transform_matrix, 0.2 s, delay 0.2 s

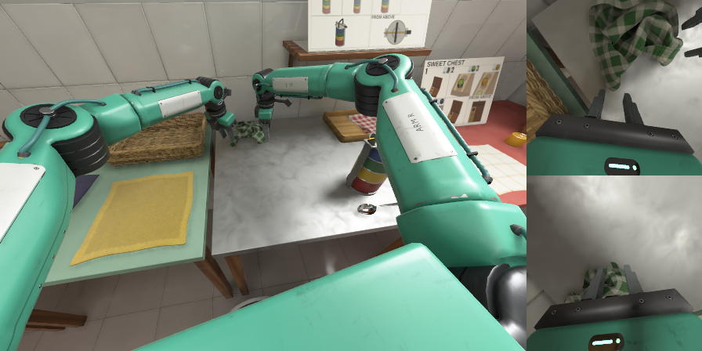R 761 -242 50, -2 -5 -100, -91 42 0, 37. L 768 -72 60, 15 -18 -97, -76 -65 0, 34. Base. Camera 133 -25 484, 65 -21 -73, -30 -95 0
right matrix: -0.417 -0.909 -0.022 0.761 -0.907 0.418 -0.051 -0.242 0.056 -0.002 -0.998 0.050; gripper: 0.037
left matrix: 0.628 -0.763 0.155 0.768 -0.741 -0.646 -0.180 -0.072 0.238 -0.002 -0.971 0.060; gripper: 0.034
base: 0.000 0.000 0.000

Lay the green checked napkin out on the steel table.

right matrix: -0.416 -0.909 -0.021 0.760 -0.908 0.416 -0.052 -0.242 0.057 -0.002 -0.998 0.025
left matrix: 0.628 -0.763 0.154 0.776 -0.741 -0.646 -0.180 -0.079 0.237 -0.001 -0.971 0.035
